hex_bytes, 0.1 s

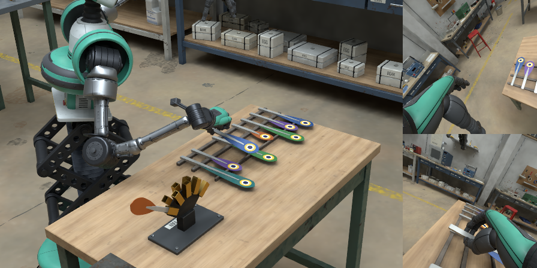R 5 926 1731, -2 90 44, 63 -33 70, 7, tips 15 37 124, 23 59 125, 6 59 125, -10 40 60, -20 38 54. L 37 664 2137, 0 100 0, -96 0 -29, 96, tips 15 12 123, 21 -106 124, 4 -106 125, -13 -107 122, -28 -104 102. Base. Camera 1015, -2 48 88, 100 4 0

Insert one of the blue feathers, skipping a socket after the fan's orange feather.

80A7DA7587C774C7ADFFF800800800800800800800800800800800800800800800800800800800800800000800800800800800800800800800800800800800800800800800800
